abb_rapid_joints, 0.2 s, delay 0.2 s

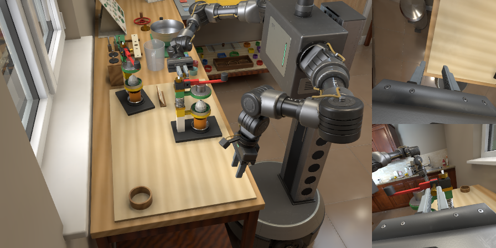R joints 73 45 -97 105 9 32 -108, 506 -50 270, -2 100 5, 100 2 0, 14. L joints 123 68 -128 132 -72 -5 -30, 403 419 165, 17 0 -98, 0 -100 0, 42. Torso joints 720. Base. Camera 701 1213 1046, -12 -76 -63, -99 17 -2
T_ROB_R: MoveAbsJ [73.2,45.5,-97.4,105.3,8.8,32.2,-107.5], vmax, fine, tool0;
T_ROB_R: g_MoveTo 14.4;
T_ROB_L: MoveAbsJ [122.7,68.0,-128.2,132.3,-71.8,-5.0,-29.6], vmax, fine, tool0;
T_ROB_L: g_MoveTo 41.8;
Set_torso [720.0];
Set_base [0.0,0.0,0.0];

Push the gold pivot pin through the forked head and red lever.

T_ROB_R: MoveAbsJ [73.3,44.4,-97.3,105.3,8.5,31.1,-107.6], vmax, fine, tool0;
T_ROB_R: g_MoveTo 8.8;
T_ROB_L: MoveAbsJ [122.7,68.1,-128.2,132.2,-71.8,-5.0,-29.8], vmax, fine, tool0;
